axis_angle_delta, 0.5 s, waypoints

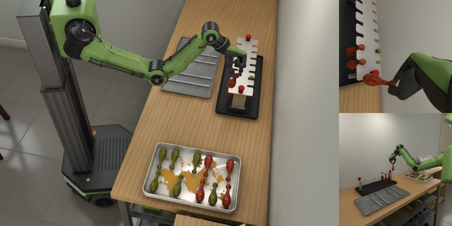R 704 -269 256, 15 -48 -87, 91 41 -6, 4, tips 18 33 124, 16 59 125, 7 45 63, -10 43 55. Base. Camera 351 -1310 1200, 4 67 -74, 100 -8 -1

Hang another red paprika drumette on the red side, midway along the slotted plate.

position: 1.7 14.9 -1.0; rotation: -0.05 -0.20 0.98 21.2; gripper: 0.0; thumb: 0.1 2.6 -1.0; index: 0.5 -2.6 -1.2; middle: 0.0 0.0 0.0; ring: 0.0 0.0 0.0
base: 0.0 0.0 0.0
